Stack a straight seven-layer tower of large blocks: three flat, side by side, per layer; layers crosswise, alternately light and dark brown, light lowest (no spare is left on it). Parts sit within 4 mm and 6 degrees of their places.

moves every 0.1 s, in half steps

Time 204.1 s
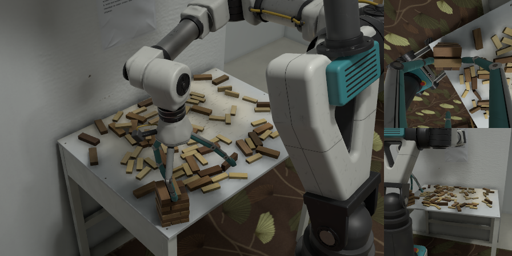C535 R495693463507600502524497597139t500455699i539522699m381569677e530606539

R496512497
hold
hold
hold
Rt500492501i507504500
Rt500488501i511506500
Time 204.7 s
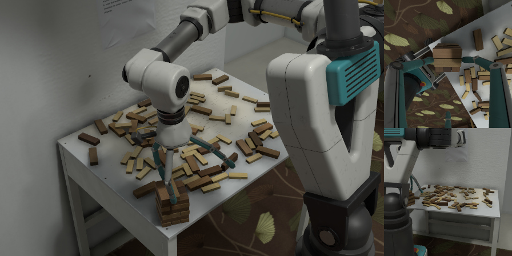C535 R495694463507600502524497597145t500450700i542524699m381569677e530607538

Rt500488501i511507500
Rt500500499i501501500
Rt500506499i495497500
Rt500507500i494497500
Ri496498500
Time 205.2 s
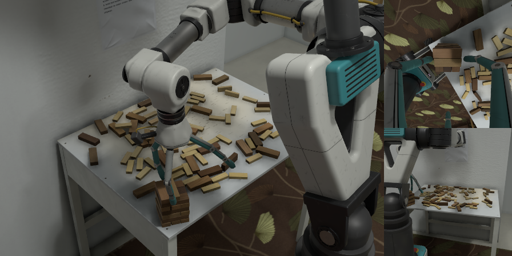C535 R495694463507600502524497597146t500450700i544525699m381569677e530607538

hold
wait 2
R501482497
R500466500500502500500
R501460511500512500500
R504470529500526500500
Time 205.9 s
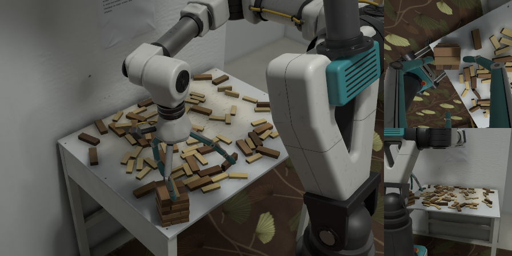C535 R494690463507600502525497597145t500451700i543525699m381569677e531605539

R512484560500550500500
R515494587500574500500
R517498611500592500500
R516500623500602500500e617496566
R514500628502606499500
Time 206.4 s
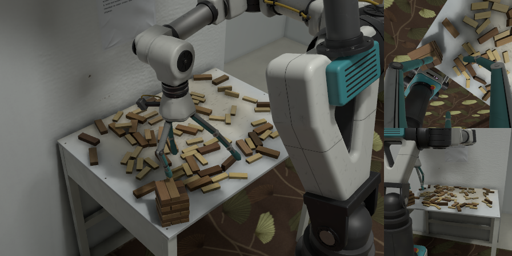C535 R497688479507600498567497575145t500451700i543525699m381569677e546604550

R514500631502608499500
R510502633502610499500
R507504635500610500500
R506516638500610500500
R505530640500608500500e595512521
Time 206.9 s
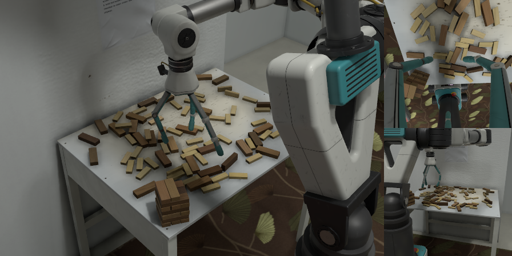C535 R498688506504600494600497509145t500451700i543525699m381569677e569604559

R504550643502608499500e585518515
R502564644502608499500e573524509
R502570644502606499500e562530505
R503570637502600499500e549530503
R504560614503582501500
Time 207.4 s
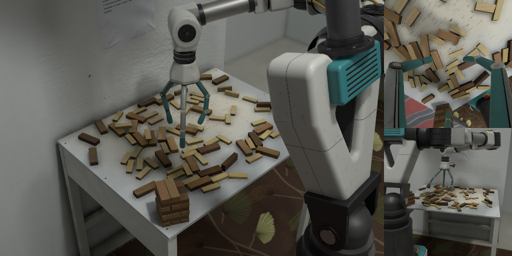C535 R498699534500600492580496440145t500451700i543525699m381569677e583608561

R504546584503560501500
R500528547503536501500
hold
hold
R500502500
